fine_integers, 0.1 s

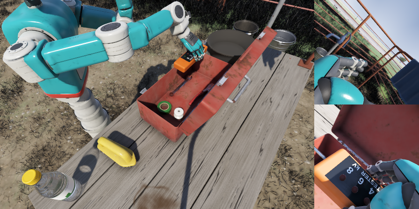R 518 -5 220, 16 29 -94, 73 -67 -9, 45, tips 10 4 83, 14 58 83, 3 59 83, -8 58 80, -19 58 72. L 421 133 495, 77 -61 18, -62 -78 7, 63, tips 10 8 81, 14 -69 82, 3 -70 83, -8 -70 80, -19 -69 68. Camera 356 -503 585, 1 60 -80, 100 -8 -5
51842,-495,22011,-26674,-11483,-3894,4483,978,375,8258,1405,5843,8296,279,5853,8271,-821,5788,7998,-1901,5812,7218,42094,13341,49513,16449,-5041,19270,6340,994,757,8135,1394,-6942,8211,262,-6973,8270,-830,-7024,8021,-1858,-6865,6761

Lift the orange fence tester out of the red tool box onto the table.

51909,-495,23936,-26685,-11486,-3884,3022,1032,3478,7555,1438,4144,8097,321,5067,8172,-774,5294,7956,-1940,5578,7299,42165,13346,51426,16454,-5044,19270,6340,994,757,8135,1393,-6942,8211,262,-6972,8270,-830,-7024,8022,-1858,-6864,6761
